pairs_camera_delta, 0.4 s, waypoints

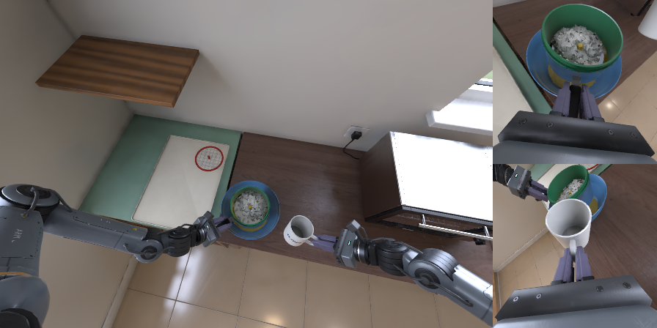R 241 261 652, -67 9 73, 55 -61 58, 10. L -80 230 756, 61 -4 79, 54 75 -38, 21. Base. Camera 908, 0 -45 -89

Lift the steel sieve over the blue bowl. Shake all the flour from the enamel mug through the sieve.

R: position x=+61 y=+26 z=+55 rotation rx=+11.0 ry=+8.6 rz=+0.9 grip=-10 | L: position x=+4 y=+3 z=-3 rotation rx=+0.6 ry=+1.0 rz=+1.1 grip=-21 | base forward=+0 left=+0 turn_left=+0.0
